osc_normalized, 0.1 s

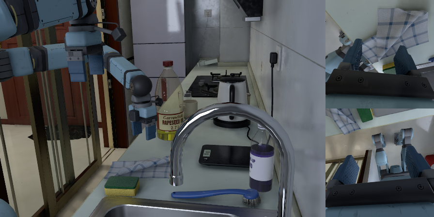R 504 87 375, 0 0 -100, 0 -100 0, 94. L 555 367 111, 0 -1 -100, 83 -56 0, 65. Camera 863 -635 495, -22 94 -27, 98 22 -4

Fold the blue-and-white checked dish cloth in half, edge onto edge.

[0.000, 0.000, 0.000, 0.000, 0.000, 0.000, -1.00, 0.003, 0.011, -0.002, 0.000, 0.000, 0.000, -0.38]
